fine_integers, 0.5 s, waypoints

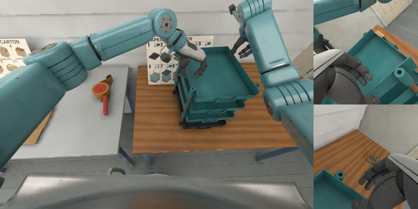R 631 -347 328, 21 11 -97, 16 -98 -8, 30, tips 15 25 125, 24 69 126, 6 69 125. L 493 -123 327, 2 -10 -100, -12 99 -10, 30, tips 15 -24 124, 24 -69 125, 7 -69 125. Base. Camera 114 1 673, 56 2 -83, 3 -100 0
63053,-34725,32805,-30204,-2240,-3367,2975,1538,2461,12457,2405,6932,12551,606,6940,12507,49326,-12308,32735,-1865,31176,-1518,2977,1526,-2422,12417,2381,-6891,12519,651,-6907,12526,0,0,0

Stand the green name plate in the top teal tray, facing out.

61014,-29890,34970,-30780,-9187,-3472,3012,1547,2505,12460,2403,7008,12542,601,6940,12573,44797,1245,35143,-812,27655,-753,2963,1542,-2406,12420,2378,-6898,12517,648,-6913,12522,3,-19,-1
